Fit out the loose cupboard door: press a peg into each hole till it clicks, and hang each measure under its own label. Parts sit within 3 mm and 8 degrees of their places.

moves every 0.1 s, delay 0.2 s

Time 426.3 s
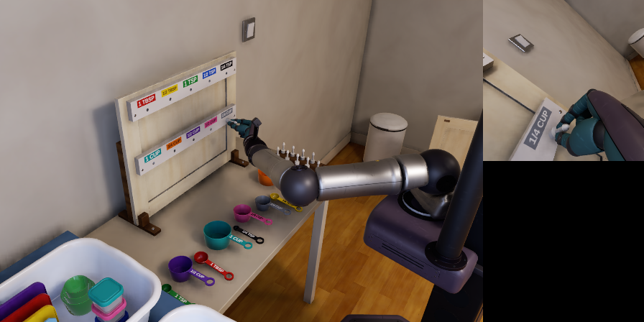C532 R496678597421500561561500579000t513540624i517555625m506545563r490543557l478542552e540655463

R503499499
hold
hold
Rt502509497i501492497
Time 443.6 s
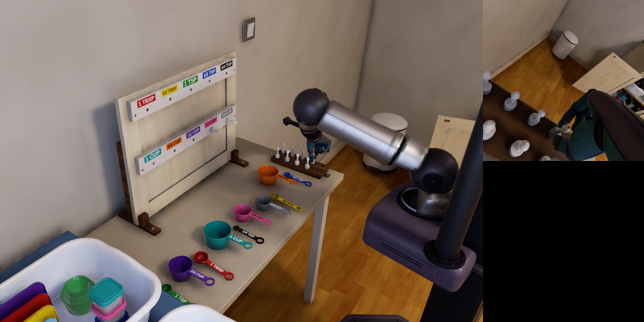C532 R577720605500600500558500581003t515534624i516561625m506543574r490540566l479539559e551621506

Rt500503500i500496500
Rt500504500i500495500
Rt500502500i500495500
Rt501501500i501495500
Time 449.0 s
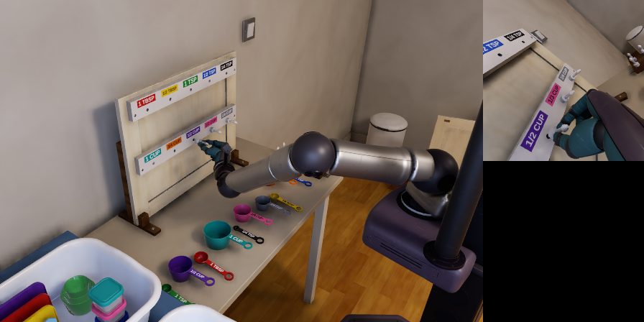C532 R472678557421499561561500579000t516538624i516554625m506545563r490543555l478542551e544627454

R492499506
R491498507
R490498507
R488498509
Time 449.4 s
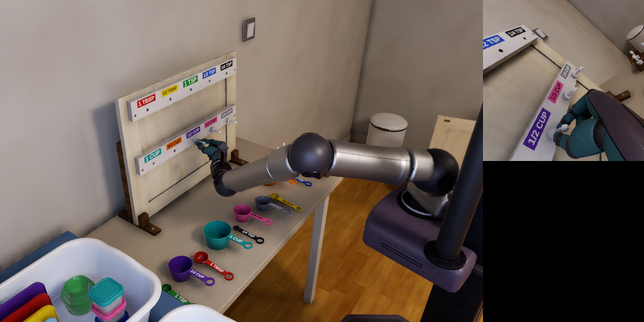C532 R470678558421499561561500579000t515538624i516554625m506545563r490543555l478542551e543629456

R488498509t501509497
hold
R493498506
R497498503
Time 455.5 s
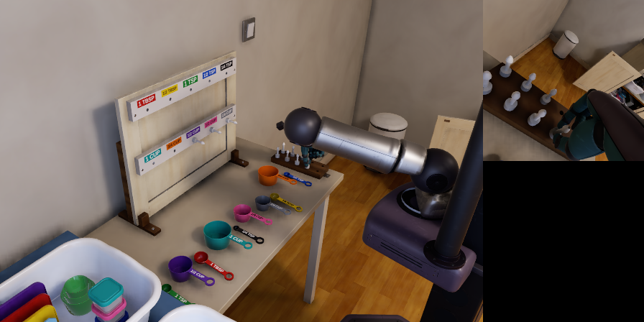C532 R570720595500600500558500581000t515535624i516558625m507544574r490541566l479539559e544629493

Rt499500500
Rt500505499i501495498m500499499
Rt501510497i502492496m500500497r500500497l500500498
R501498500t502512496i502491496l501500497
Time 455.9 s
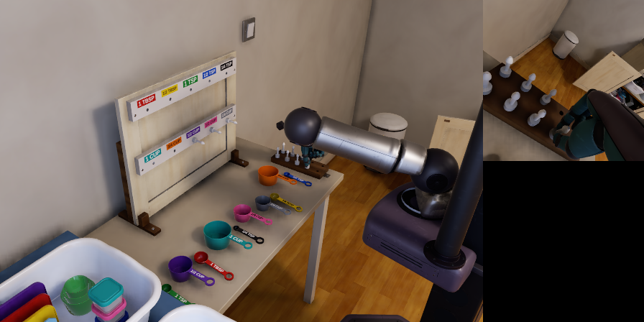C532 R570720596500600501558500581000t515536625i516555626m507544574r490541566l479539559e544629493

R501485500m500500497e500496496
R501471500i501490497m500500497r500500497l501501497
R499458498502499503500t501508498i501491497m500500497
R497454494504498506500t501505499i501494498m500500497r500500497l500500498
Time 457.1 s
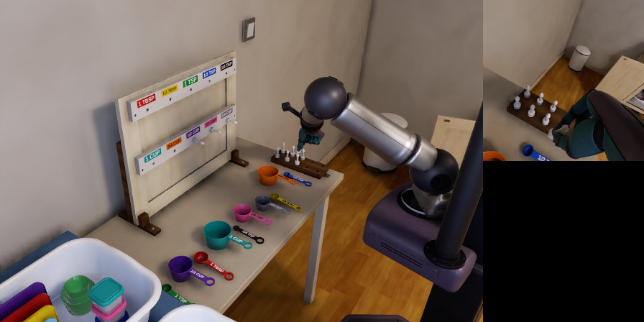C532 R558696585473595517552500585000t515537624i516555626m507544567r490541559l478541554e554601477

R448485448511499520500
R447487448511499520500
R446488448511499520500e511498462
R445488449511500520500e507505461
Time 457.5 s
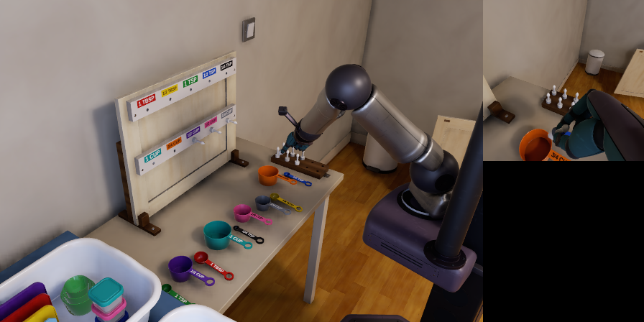C532 R541691570452583529550499587000t515537624i516555626m507544567r490541559l478541554e563591465

R444489450511500519500e502513458
R443489451511501519500e499518457
R442490451511501519500e497522460
R442490452511502520500e495525464
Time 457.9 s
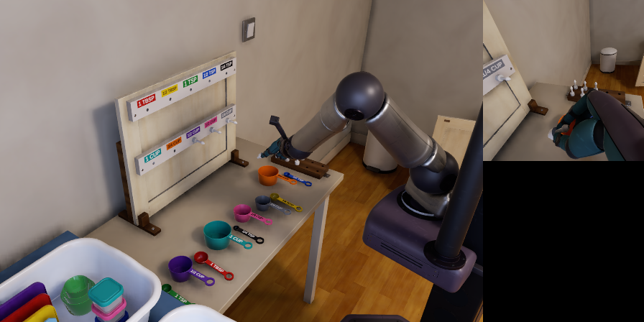C532 R523686554436567538550499587000t515537624i516555626m507544567r490541559l478541554e565592452

R440490454512503521500e492529468
R440491457512504522500e488534473
R440492461513504522500e484540477
R442493467513505522500e481545482
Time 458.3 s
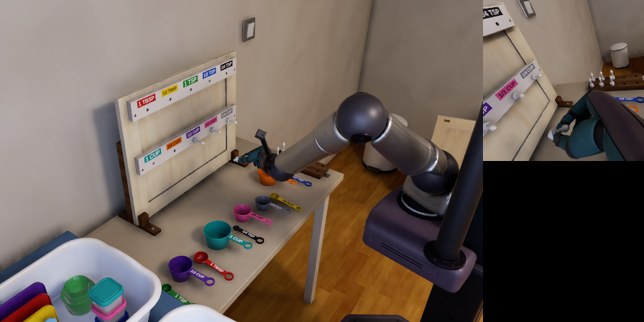C532 R504682540425547546552499586000t515537624i516555626m507544567r490541559l478541554e564599441

R445494475514505522500e477551489
R448496484514506522500e475553497
R455497496512505518500e475549506
R462499505509504513500e477541513
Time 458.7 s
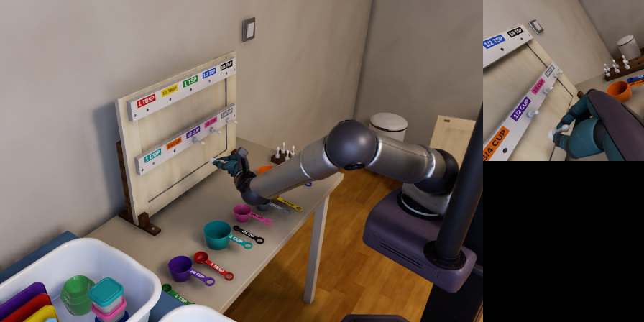C532 R484679529419521555557499582000t515537624i516555626m507544567r490541559l478541554e558612435

R476499508i501494498r500500501e485526511
Rt500505499i501495498
R496499502
hold
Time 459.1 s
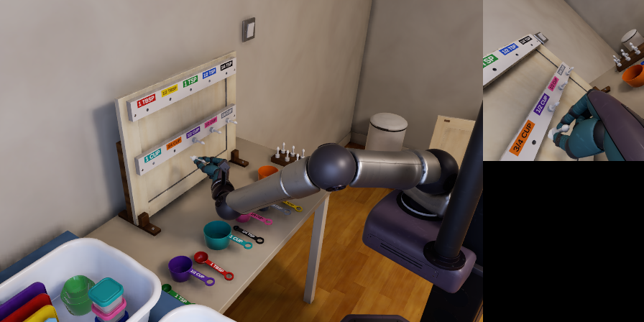C532 R472678529420502561561500580000t515537624i516555626m507544567r490541559l478541554e551625437

hold
hold
R496499504
R490499508
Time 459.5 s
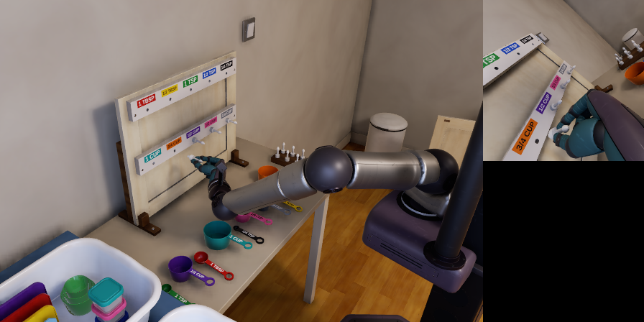C532 R470678530421500561561500579000t515537625i516555626m507544567r490541560l478541554e550626438

R484499513499500500500
R480499515499499499500
R480499516
R481499514
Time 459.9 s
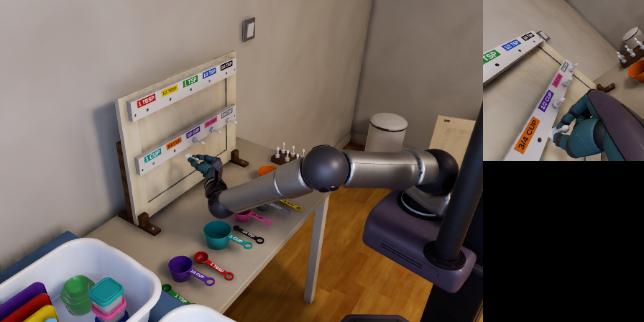C532 R466678532421501561561500579000t515537625i516555626m507544567r490541560l478541554e549627440

R485499512
R487498510
R490499508
R491499508
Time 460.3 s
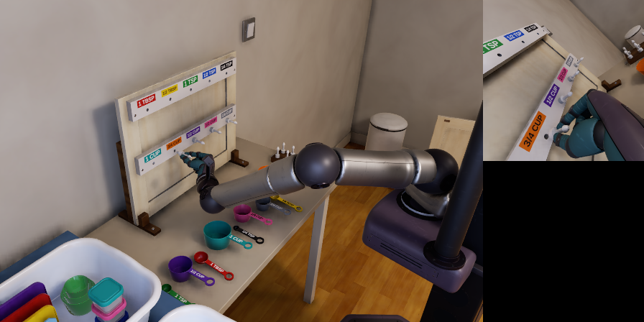C532 R460678537420502560560500580000t515537625i516555626m507544567r490541560l478541554e546629446

R492499507
R492499507
R491498507t502506498i501494498
R490499508t502507498i501493498m500500499r500500499l500500499
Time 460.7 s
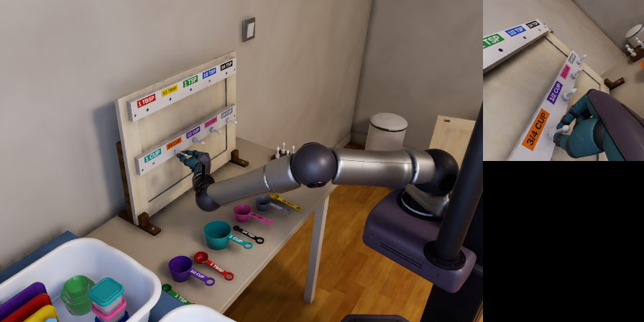C532 R457678539420502560560500580000t515537625i516555626m507544567r490541560l478541554e545631450

R489498508t502508498i501492498m500500498r500501498
R488498509t501508497i501491497m500500497l500501498
R488498509t501509497i502490496r500501498
R492499507i502490496m500501498r500501498l500501498
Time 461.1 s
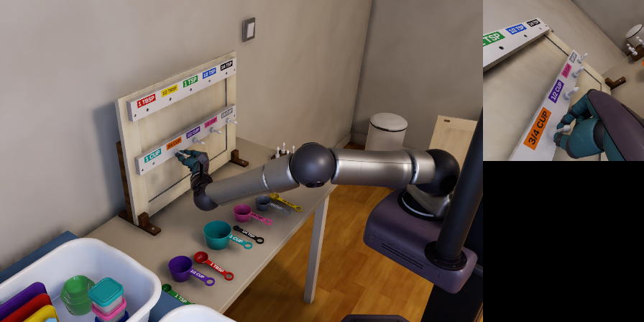C532 R456678540420501560560500580000t515538624i516555626m507544566r490542559l478541554e544632452

R495499504m500501498r500501498e499504501
R499499502e500502497
R501499500
R503499499
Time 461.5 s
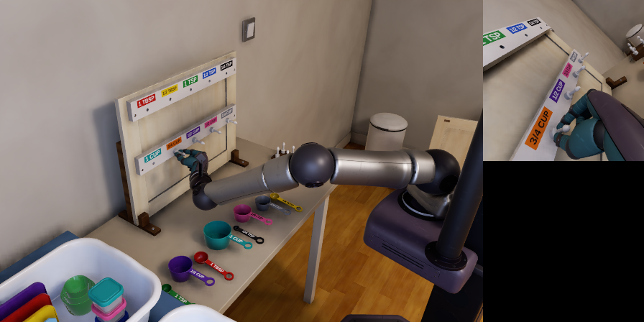C532 R455678540420501560561500580000t515538624i516554625m507545563r490543557l478542551e544633452

hold
hold
Rt501510497
Rt501509497i501492497r500500499
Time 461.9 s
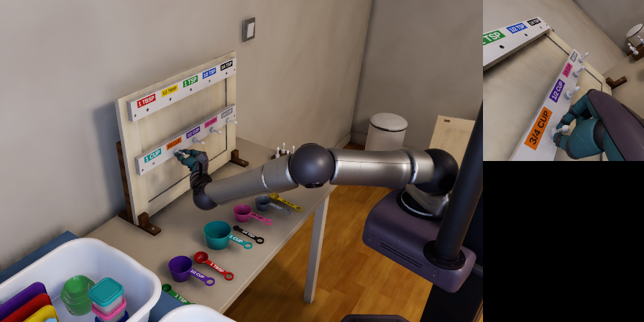C532 R455678540420502560560500580000t515537624i517554625m507545563r490543556l478542551e544632451

Rt500505499i500495499m500500501r500499500
Ri500496499m500499502r500499502l501499501
Rm500499503r500499503l501499502
Rm500499503l501499502
Rr500500502l501499502
R502498500
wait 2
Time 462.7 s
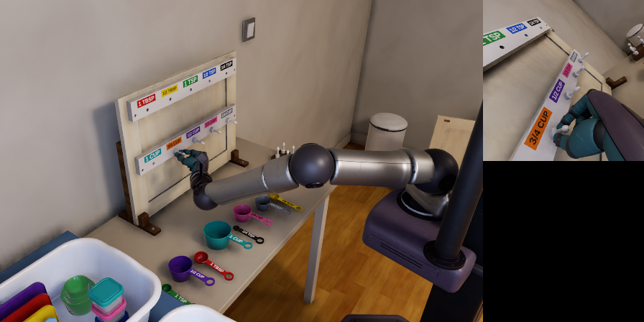C532 R456678540420502560560500580000t515537624i516555626m507544567r490542559l479540554e544632451

R503499499t501504499i501496499m500500501
R504499498t500501500i500499500m500500501
R505499497t500499500i500501500m500500499
R509499495t500497500i499503500m500500499
R518498489t500495500i499505500
R529498482t500493499i499509499m500499503r500500502l500500502
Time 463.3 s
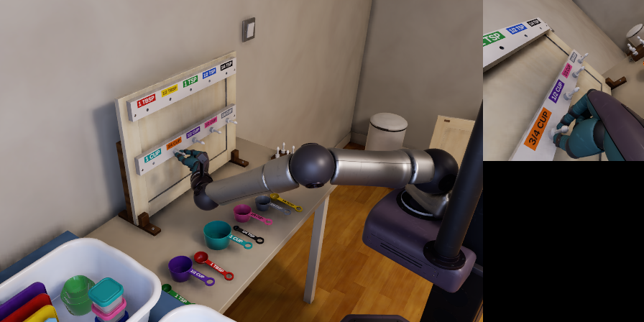C532 R456678540420502560560500580000t514536625i516555626m507544567r490542560l479540554e544632450

R539498481496501495500t500495500m500498504r500498503l500499504
R546498485493502490500t501498500i500504500m500498504r500498504l500499504e521461479
R548498496489502485500i500501500m500500502e522452490
R550500506486502482500m500500502r500500502l500500502e522448502
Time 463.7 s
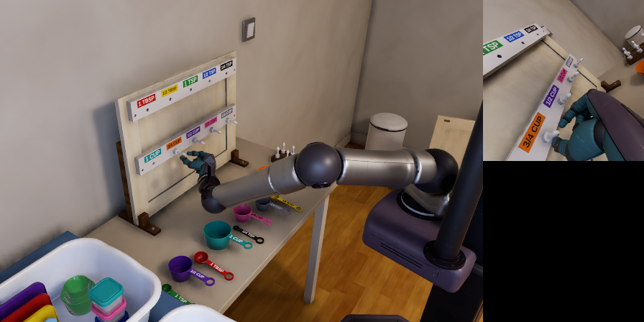C532 R463678535420503560560500580008t514530624i515563625m507543569r490541562l479540556e547627444

R551501518485502480500r500500502e521447514
R554502527484502479500m499500502e520448523
R557503535485502480500
R559504540485501481500m500501501
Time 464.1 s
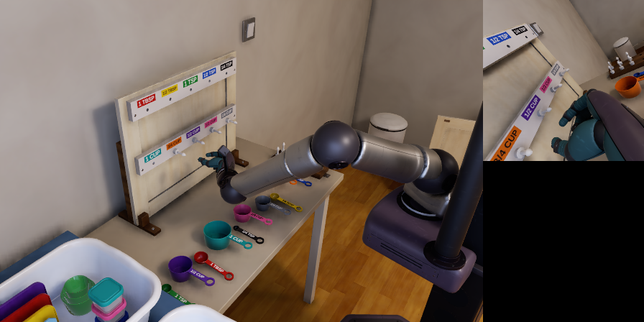C532 R478679536424524560562499579009t515529625i515564625m507542572r490540565l478539559e554612443

R559505543485501482500m500501501
R558505546486501482500m500501501
R558505547487501483500e517470544
R557506548487500484500e516475544
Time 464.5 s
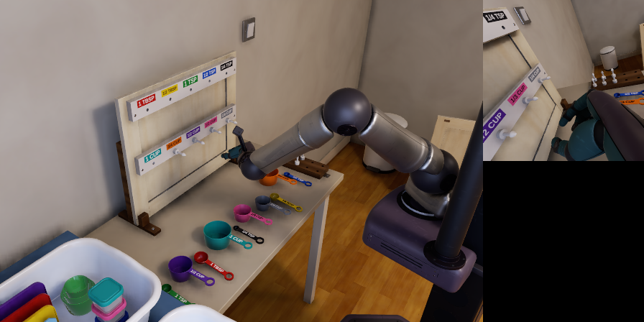C532 R496681547433549555563499578009t515529625i515564625m506543573r490540566l478539560e560597453

R556507549487500485500e516478546
R556507550488500485500e517481549
R555507551488500485500e518484553
R555508551488500485500e520486555
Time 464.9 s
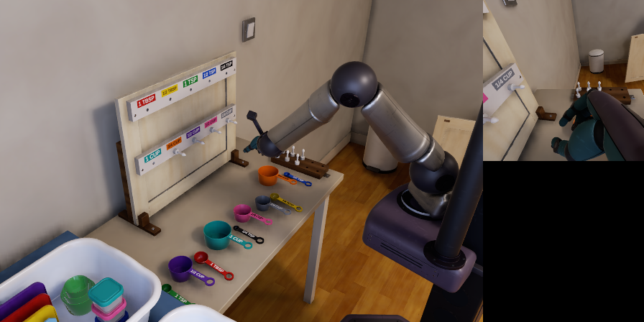C532 R514684562444568547563499578009t515529625i515564625m506543574r490540566l478539560e565588467

R554509551488499485500e521489557
R554510551488499485500e523492558
R554512551488499485500e524497560
R553513551487499484500e525501560
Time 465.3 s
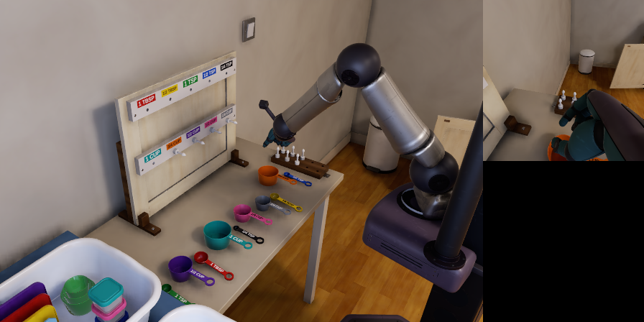C532 R531687577456582537563499578009t515529625i515564625m506543574r490540566l478539560e571583484

R553515551487499484500
R552518551486498483500
R549521548485498482500
R545525545485497481500
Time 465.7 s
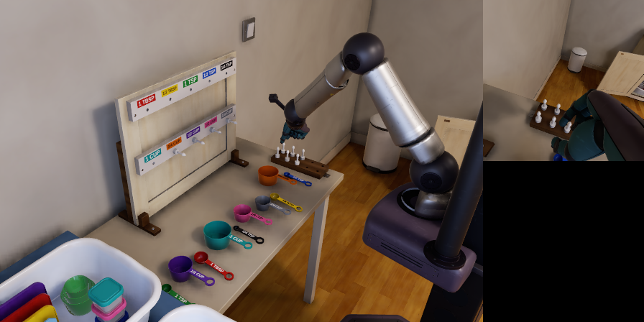C532 R548692593470592525562499578009t515529625i515564625m506543574r490540566l478539560e578583502

R537531537485497481500
R528537529486497483500e501537545
R518541518490498488500
R509541509
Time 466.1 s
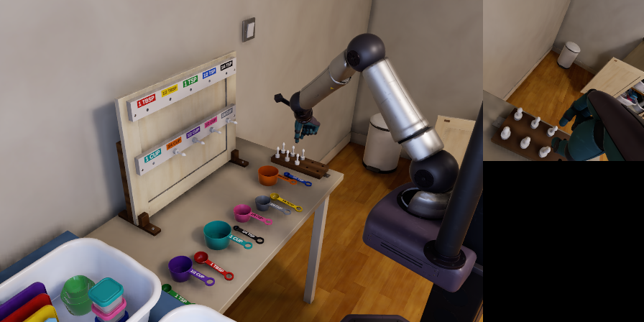C532 R563700607489599509560499580009t515529625i515564625m506543574r490540566l478539560e585589520

R504540502
R502537500
R501527500
hold
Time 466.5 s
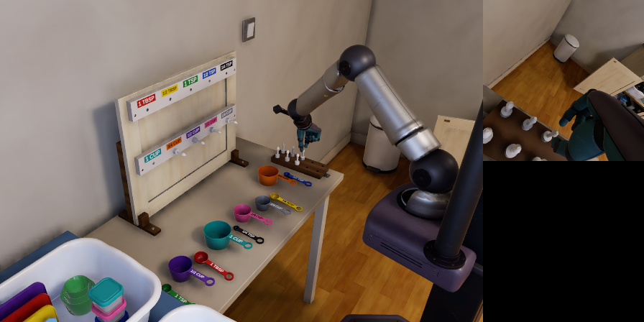C532 R567713611499600500558501581009t515529625i515564625m506543574r490540566l478539560e583600530

hold
hold
hold
hold
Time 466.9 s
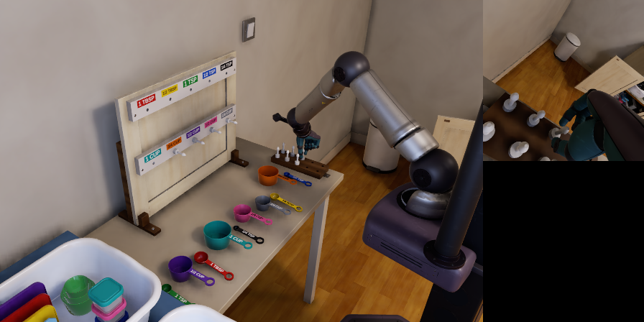C532 R568720611500600500558500581009t515529625i515564625m506543574r490540566l478539560e581604532

hold
R500500499
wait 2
Rt500506500i500496500
hold
Rt500506500i500496500
Rt500505500i501495500
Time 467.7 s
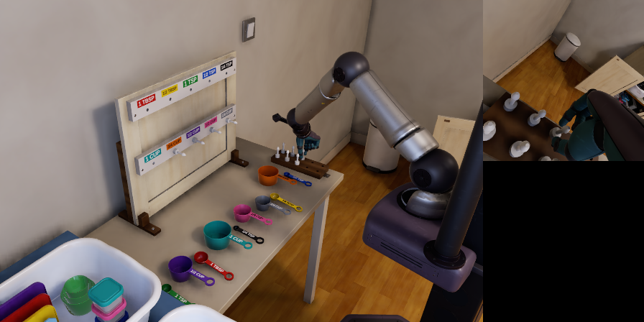C532 R567720611499600500558500581005t515532625i515562625m506543574r490540566l478539560e581604532

Rt500505500
Rt500505499i501495500
Rt500503499i500495500
Rt500503499i500498500
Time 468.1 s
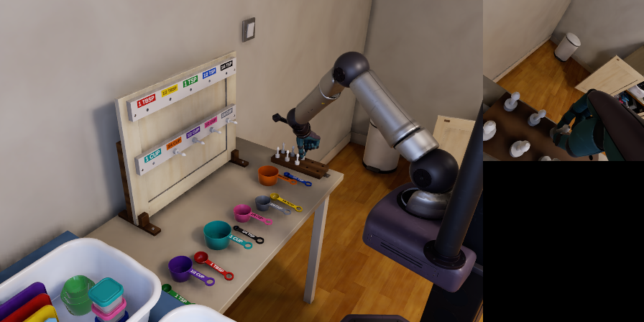C532 R567720611499600500558500581000t515537625i516558626m506543574r490540566l478539560e581604532

Rt500507498i500495498m500500499r500501499l501500499
Rt501512496i501491496m500500497r500500497l501500497
R501492499t501513496
R501479499i502491496m500500497r500500497l501500497
